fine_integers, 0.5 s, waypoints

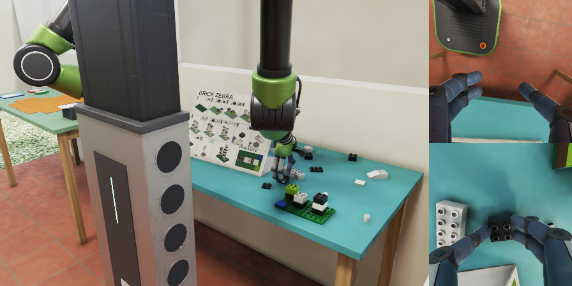R 484 -14 24, 0 0 -100, -100 0 0, 25, tips 0 -21 144, 12 21 147, -12 22 146. L 131 271 137, -1 0 -100, -8 100 0, 50, tips 0 34 145, 12 -33 146, -12 -33 146. Base. Camera -503 -606 581, 68 64 -35, 68 -73 -2
48422,-1422,2404,22213,-22188,-56,2490,0,-2078,14412,1152,2093,14665,-1151,2150,14623,13117,27052,13715,1199,-31330,-23,4956,0,3394,14532,1151,-3272,14644,-1152,-3272,14644,0,0,0

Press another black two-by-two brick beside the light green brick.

45490,-4143,7404,22214,-22187,-56,1104,0,816,13014,1152,-536,13579,-1151,-271,13648,13066,27010,13734,1199,-31383,-23,4968,0,3422,14536,1152,-3219,14588,-1151,-3219,14588,56,18,0
